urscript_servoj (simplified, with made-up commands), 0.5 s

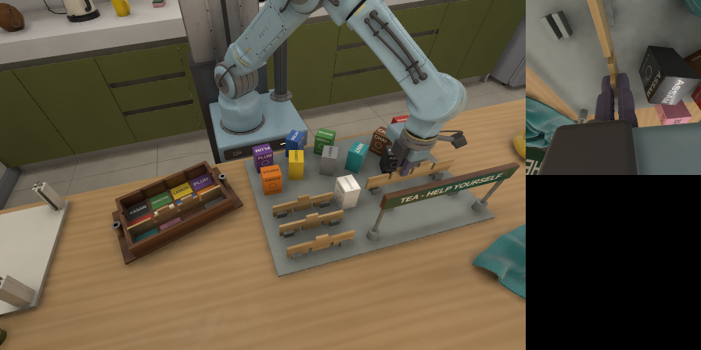R joints -29 39 6 88 -21 62 110, 532 315 72, -1 1 -100, -100 0 1, 5. Torso joints 429. Base. Camera 899 -95 555, -68 13 -72, 24 97 -6
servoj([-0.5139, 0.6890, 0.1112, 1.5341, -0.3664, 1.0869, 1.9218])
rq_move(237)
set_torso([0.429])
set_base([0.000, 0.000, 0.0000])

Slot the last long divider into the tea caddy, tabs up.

servoj([-0.3941, 0.5086, 0.1394, 1.6370, -0.3900, 1.1797, 1.7791])
rq_move(247)
